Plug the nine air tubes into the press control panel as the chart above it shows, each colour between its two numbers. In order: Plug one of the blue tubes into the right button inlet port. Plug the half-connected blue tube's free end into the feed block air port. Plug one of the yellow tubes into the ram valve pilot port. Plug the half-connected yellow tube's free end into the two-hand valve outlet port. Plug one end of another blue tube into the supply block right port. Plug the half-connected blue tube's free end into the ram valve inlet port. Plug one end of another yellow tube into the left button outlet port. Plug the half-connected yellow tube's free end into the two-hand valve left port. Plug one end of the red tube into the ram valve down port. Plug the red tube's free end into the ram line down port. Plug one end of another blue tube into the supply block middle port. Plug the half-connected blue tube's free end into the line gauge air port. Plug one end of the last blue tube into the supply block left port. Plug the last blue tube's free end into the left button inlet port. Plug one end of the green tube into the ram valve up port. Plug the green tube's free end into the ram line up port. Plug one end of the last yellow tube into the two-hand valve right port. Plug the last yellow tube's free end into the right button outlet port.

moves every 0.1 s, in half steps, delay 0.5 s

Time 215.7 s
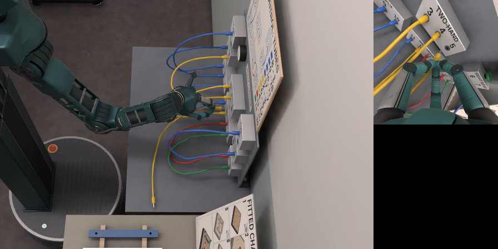C563 R543851444579561513533477409000t500491652i502501651m492504652e452852430

R505496496
R511494493
R517492491
R520490491
R519494495500502500500
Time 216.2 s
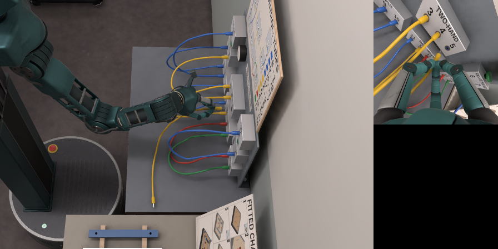C563 R543851444579561513533477409000t500491652i502501651m492504652e452852430

R518500501499506497500
R513508510499512490500
R508510514500518484500
R512506512500518484500
R521504508499514486500
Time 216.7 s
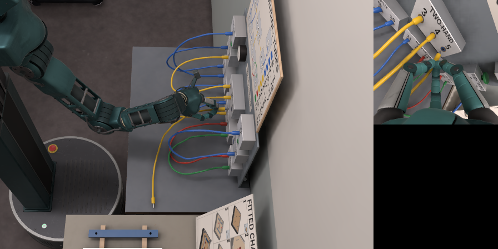C563 R547850442578561513533477409000t500491652i502501651m492504652e455850429

R530504504500508488500
R532502501500502493500
R535498500499500495500
R535500500
hold
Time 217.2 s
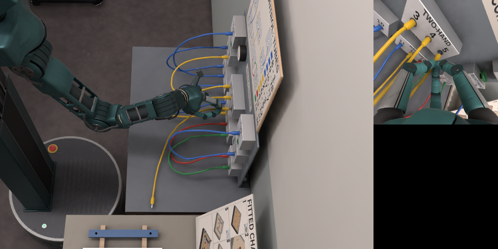C563 R550851444585552503519474405000t500491652i502501651m492504652e450853433

R528500500i467481465
R516500500i467481466
R504502500
R494504499i466481464
R487504499t500529479i468482468m536479466
